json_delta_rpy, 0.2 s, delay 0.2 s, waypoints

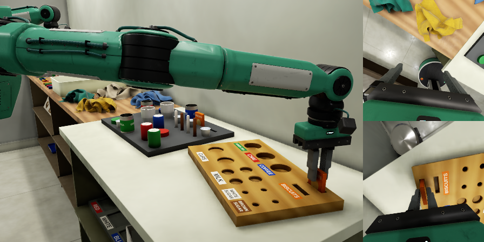R 431 -876 55, 1 1 -100, -77 64 0, 18. L 517 286 241, 0 0 -100, 0 -100 0, 110. Base. Camera -272 -1045 378, 75 60 -28, 62 -79 -2

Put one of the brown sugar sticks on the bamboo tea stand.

{"right": {"position": {"x": 0.8, "y": 4.1, "z": 35.6}, "rotation": {"roll": -0.2, "pitch": 0.1, "yaw": 0.7}}, "left": {"position": {"x": 0.1, "y": -0.1, "z": 0.0}, "rotation": {"roll": -0.1, "pitch": -0.1, "yaw": 0.0}}, "base": {"forward": -0.3, "left": -0.2, "turn_left": 0.0}}
